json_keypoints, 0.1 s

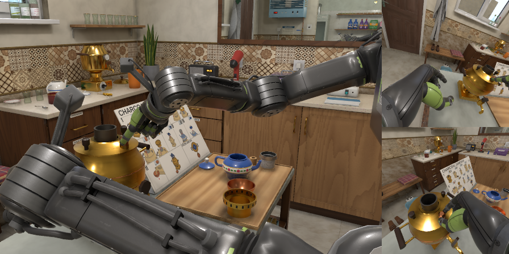R 636 14 1025, 59 12 -80, 23 -97 2, 5, tips 18 33 124, 15 62 125, 7 45 62, -10 43 56, -22 42 51. L 593 296 1034, 7 -81 -58, -100 -9 0, 24, tips 15 -20 124, 15 -74 125, 7 -44 74, -10 -40 66, -22 -39 59. Base. Camera 250 688 1279, 30 -91 -28, -95 -32 0
{"right": {"points": [565.6, -0.7, 1120.3, 633.5, 26.5, 1024.3, 639.4, 1.9, 1024.9], "thumb": [17.9, 33.1, 124.2], "index": [15.3, 61.7, 125.4], "middle": [6.7, 45.2, 62.3], "ring": [-9.9, 43.1, 56.0], "little": [-21.9, 42.2, 50.6]}, "left": {"points": [584.4, 393.7, 1103.0, 571.1, 294.1, 1033.7, 615.3, 298.1, 1033.7], "thumb": [15.0, -19.6, 124.1], "index": [15.1, -74.3, 125.4], "middle": [6.6, -43.7, 73.9], "ring": [-9.7, -40.1, 66.1], "little": [-21.7, -39.2, 59.3]}, "base": [0.0, 0.0, 0.000]}

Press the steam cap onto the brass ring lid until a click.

{"right": {"points": [566.0, -1.2, 1126.4, 634.4, 23.6, 1030.4, 639.0, 4.1, 1030.8], "thumb": [15.9, 51.1, 118.2], "index": [18.3, 41.7, 118.4], "middle": [6.7, 45.3, 62.4], "ring": [-10.0, 43.3, 55.9], "little": [-21.6, 42.2, 50.5]}, "left": {"points": [584.3, 393.8, 1103.1, 571.1, 294.2, 1033.8, 615.3, 298.2, 1033.9], "thumb": [15.1, -19.7, 124.1], "index": [15.3, -74.2, 125.5], "middle": [6.6, -43.7, 74.0], "ring": [-9.7, -40.1, 65.9], "little": [-21.5, -39.1, 59.3]}}
